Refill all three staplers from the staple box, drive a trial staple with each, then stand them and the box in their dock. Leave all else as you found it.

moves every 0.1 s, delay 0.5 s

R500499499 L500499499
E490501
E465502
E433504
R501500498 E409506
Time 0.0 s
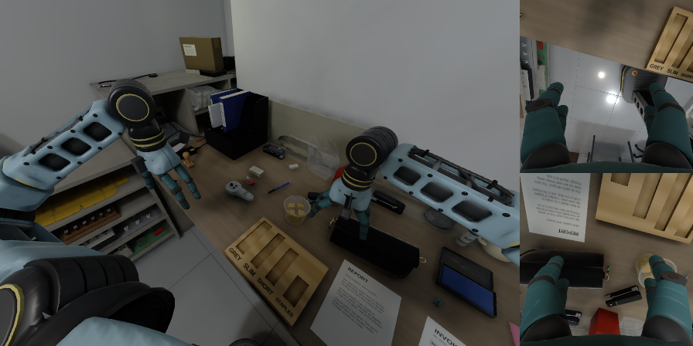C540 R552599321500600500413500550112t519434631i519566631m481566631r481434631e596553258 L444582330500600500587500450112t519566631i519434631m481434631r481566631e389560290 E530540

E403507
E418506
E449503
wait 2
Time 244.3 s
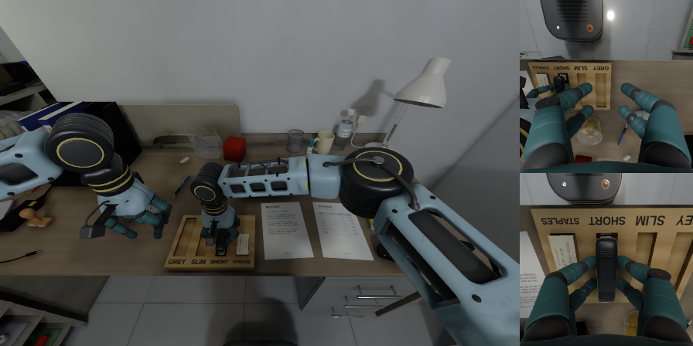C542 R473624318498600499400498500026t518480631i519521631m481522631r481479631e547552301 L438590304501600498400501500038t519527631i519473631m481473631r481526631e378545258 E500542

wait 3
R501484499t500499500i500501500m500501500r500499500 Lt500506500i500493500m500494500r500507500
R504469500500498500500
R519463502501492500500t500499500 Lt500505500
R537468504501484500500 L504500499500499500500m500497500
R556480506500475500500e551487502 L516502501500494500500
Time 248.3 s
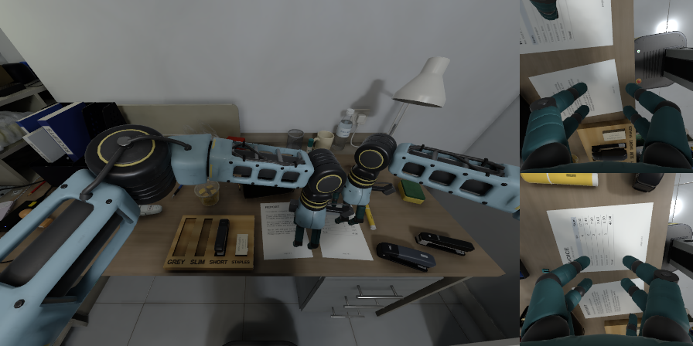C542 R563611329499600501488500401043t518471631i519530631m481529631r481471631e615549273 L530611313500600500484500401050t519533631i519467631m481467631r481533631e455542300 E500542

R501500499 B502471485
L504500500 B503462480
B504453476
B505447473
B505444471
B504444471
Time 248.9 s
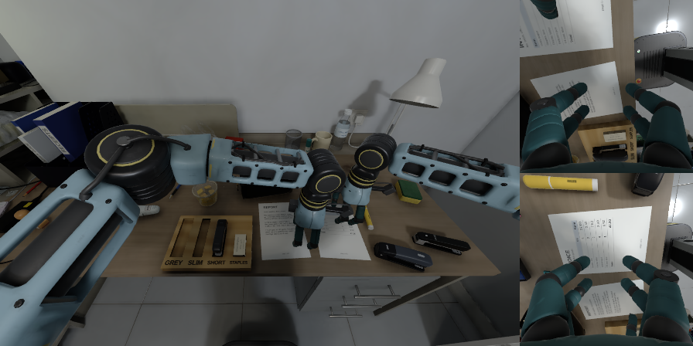C542 R563611329500600501488501401043t518471631i519530631m481529631r481471631e619549273 L530611313500600500484500401050t519533631i519467631m481467631r481533631e460542300 E500542

B504446472
B504450474
B504457477
B503466482
B502477488
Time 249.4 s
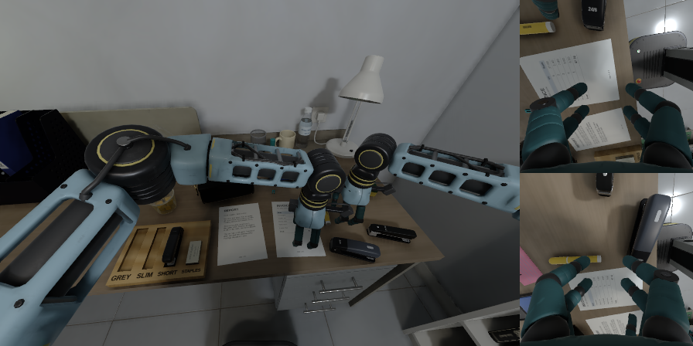C542 R562611329499600500488500401043t518471631i519530631m481529631r481471631e619549272 L530611313500600499484499401050t519533631i519467631m481467631r481533631e459542300 E500542

B501488494
R497498499500500499500
hold
R499500499
hold
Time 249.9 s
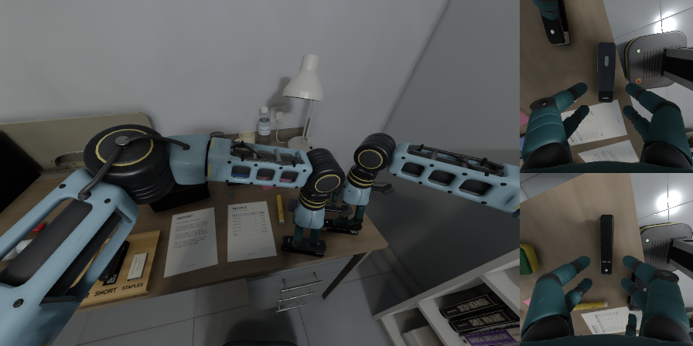C542 R562611329499600500488500401043t518471631i519530631m481529631r481471631e614549273 L529611313499600500484499401050t519533631i519467631m481467631r481533631e455542300 E500542

hold
hold
hold
R498501499 L498501499
R498511499 L498512498
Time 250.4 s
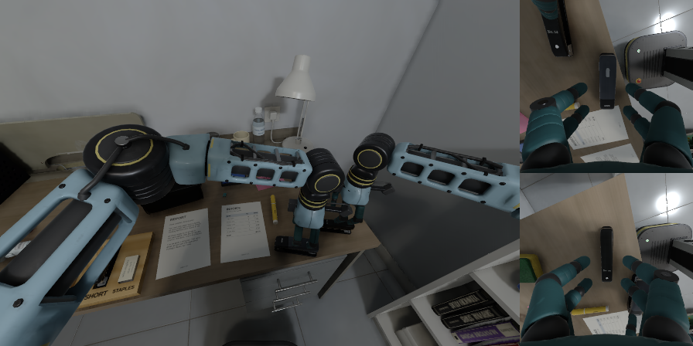C542 R562611329500600500488500401043t518471631i519530631m481529631r481471631e615549274 L530611313500600500484500401050t519533631i519467631m481467631r481533631e456542300 E500542

R498522499 L497523497
R497528499500500499500 L497529497
R497528499 L497529498
R498524499 L498526498
R499521499 L499522498501500499500
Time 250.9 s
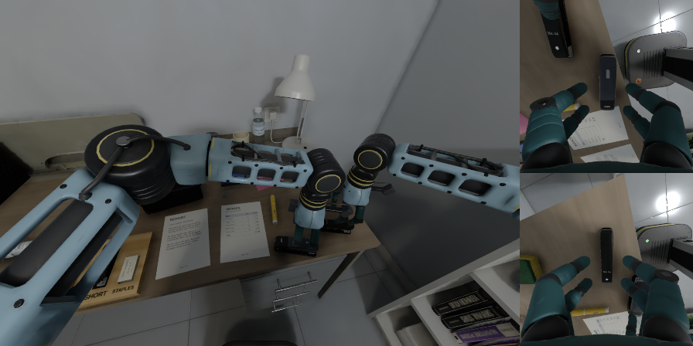C542 R562613329500600500488500401043t518471631i519530631m481529631r481471631e615549274 L529612313500600500484500401050t519533631i519467631m481467631r481533631e455542300 E500542

R500513499 L499514499
hold
R499501499 L499501499
hold
hold
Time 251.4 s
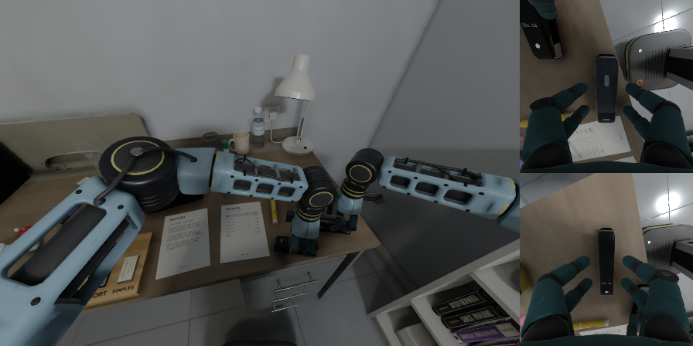C542 R562624329500600500488500401043t518471631i519530631m481529631r481471631e614553275 L529624312500600500484500401050t519533631i519467631m481467631r481533631e456548300 E500542

Rt500512500i500488500m500488500r500512500 Lt500488500i500512500m500512500r500489500
hold
Rt500512500i500487500m500488500r500513500 Lt500488500i500512500m500512500r500489500
Rt500503499i500495499m500496499r500504499 Lt500498500i500503500m500503500r500497500
Rt500506498i500491497m500491497r500509497 Lt500496498i500507498m500508498r500493498
Rt500509496i500485494m500485494r500514494 Lt500492497i500513496m500514495r500487496
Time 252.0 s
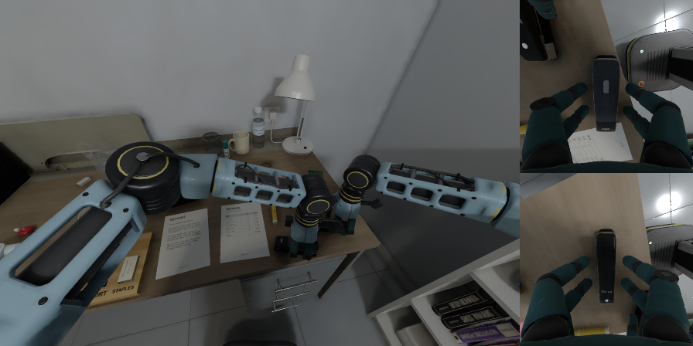C542 R562626329500600500488500401038t518474631i519527631m481527631r481473631e614554276 L529626312500600500484500401046t519531631i519469631m481469631r481531631e456549301 E500542

Rt500511496i500484494m500484494r500516494 Lt500490497i500515495m500516495r500485496
Rt500510496 Lm500515495r500486496
hold
hold
R497484499500502500500t500509497 L497485499500501500500
R492470498500506500500 L492471500500504500500e491484500
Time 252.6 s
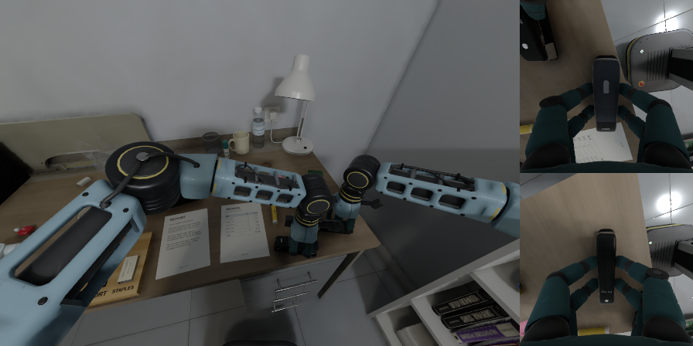C542 R562626329500600500488500401018t518483630i519518631m481518631r481483631e613554276 L529626312500600500484500401027t519521630i519479631m481478631r481522630e456549301 E500542

R476464494500517500500 L475467502500516500500e475481502
R458468490500529500500e484485517 L456472504500528500500e457484503
R445472487500538500500 L443477506500537500500e445487501
R440475486499542500500 L437480507500541500500e440489497
R440476486499543500500 L437481507500542501500e442491493
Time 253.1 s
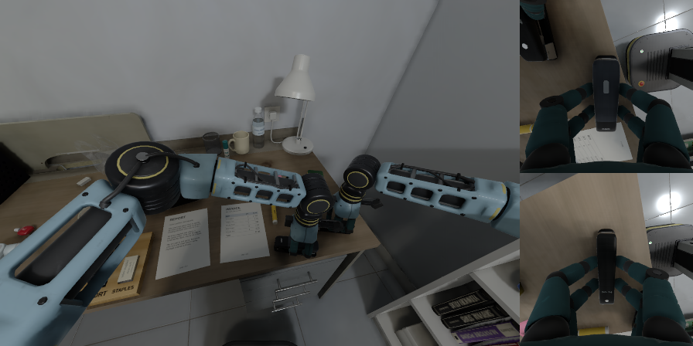C542 R561623329500600500486500401018t518483630i519518631m481518631r481483631e613553275 L528623312500600500483500401026t519521630i519479631m481478631r481522630e454547300 E500542

R441476486500543500500 L438481507499543501500e442495489
R441476486500543500500 L438481507499542501500e444497485
R440475486500543501500 L437481507499542501500e445498481
R440476485500543501500 L437482506500542501500e446500477
R443476486500542501500 L439482506500541501500e451501475
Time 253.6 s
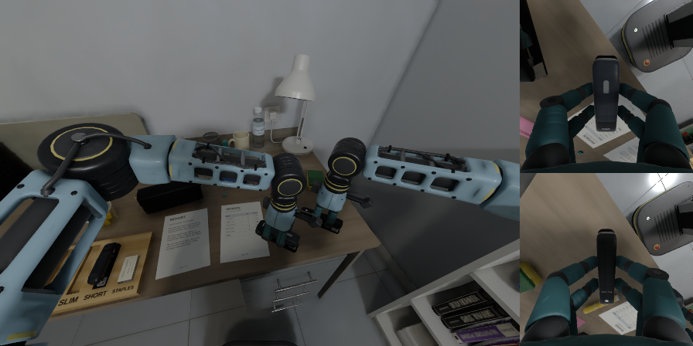C542 R542610325501600500442500418018t518483630i519518631m481518631r481483631e604546285 L509612315501600501441501419026t519521630i519479631m481478631r481522630e432540300 E500542

R452481488500536501500 L449485505500534501500e462502478
R463485491500527501500 L461488503500526501500e473501482
R479491494500516501500 L478493502500516501500
hold
L498498500
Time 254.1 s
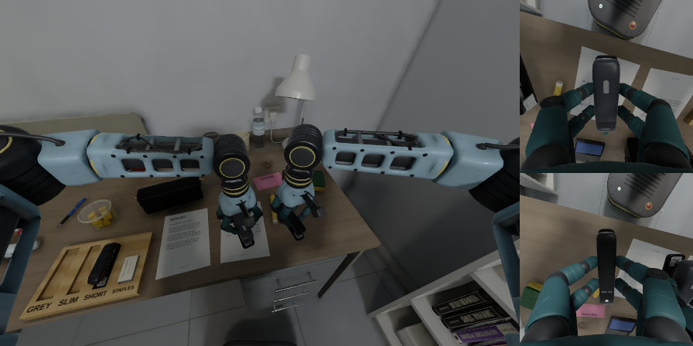C542 R514599319501600500403501476018t518483630i519518631m481518631r481483631e586539295 L480603318501600500403501476026t519521630i519479631m481478631r481522630e408539291 E500542

hold
hold
hold
hold
hold
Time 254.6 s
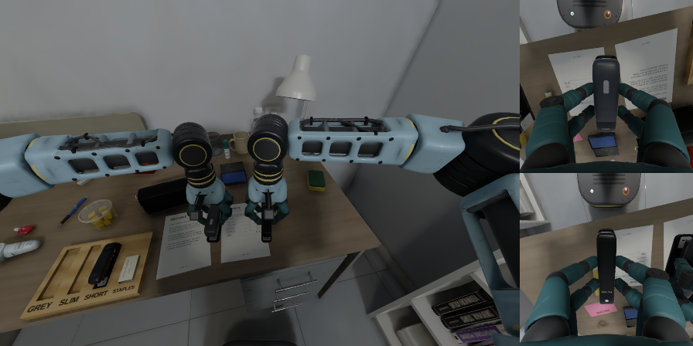C542 R505595317500600499400500500018t518483630i519518631m481518631r481483631e578536297 L470601319501600500400501500026t519521630i519479631m481478631r481522630e401540286 E500542

L502500499
R502499499
hold
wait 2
R500500499
B499505502
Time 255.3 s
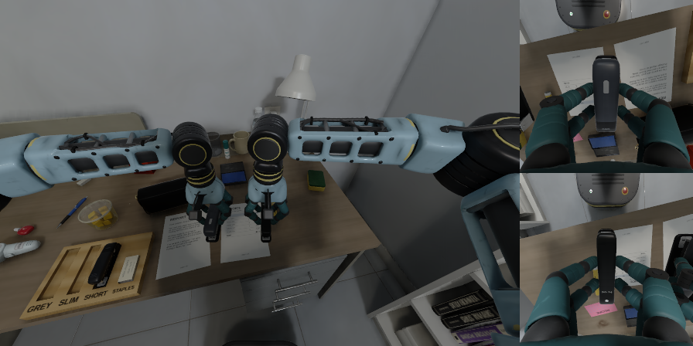C542 R505595317500600499400500500018t518483630i519518631m481518631r481483631e579536297 L470601319500600500400500500026t519521630i519479631m481478631r481522630e401540287 E500542

B498515505
B497525509
B496535512
B495543515
B494551518
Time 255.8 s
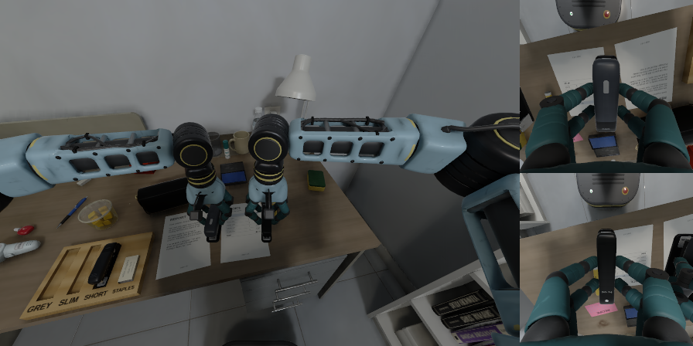C542 R505596317500600499400500500018t518483630i519518631m481518631r481483631e578536297 L469601319500600500400500500026t519521630i519479631m481478631r481522630e400540287 E500542

B493556520
B493560521
B492563522
B492564523
B492562523
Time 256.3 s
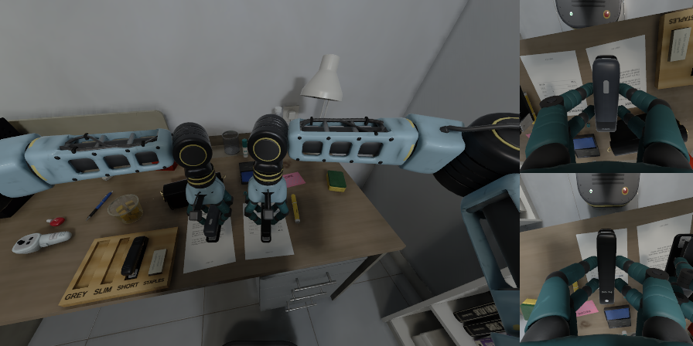C542 R505596316500600499400500500018t518483630i519518631m481518631r481483631e582536296 L469601319500600500400500500026t519521630i519479631m481478631r481522630e404540288 E500542

B493560522
B493556520
R502499499 B494550517
B495542515
B496534512
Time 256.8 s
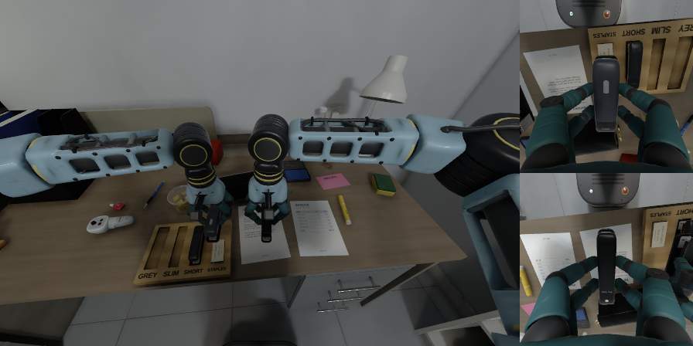C542 R505596317500600499400500500018t518483630i519518631m481518631r481483631e579536297 L470601319501600500400501500026t519521630i519479631m481478631r481522630e401540287 E500542

B497524509
B498514505
hold
hold
hold
